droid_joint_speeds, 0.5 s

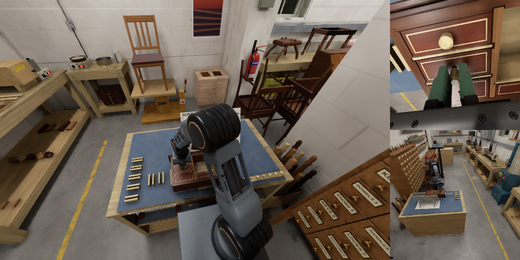R joints -22 29 119 1 32 22, 422 144 896, -1 0 -100, -2 -100 0, 15. Torso joints 531. Base. Head -11 44. Camera 20 151 1562, 70 -14 -70, -19 -98 0

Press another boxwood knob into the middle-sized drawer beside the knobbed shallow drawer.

[0.00, 0.09, -0.01, 0.00, -0.07, 0.00, 1.00, 0.000, 0.000, 0.000, 0.000, 0.00, 0.00]
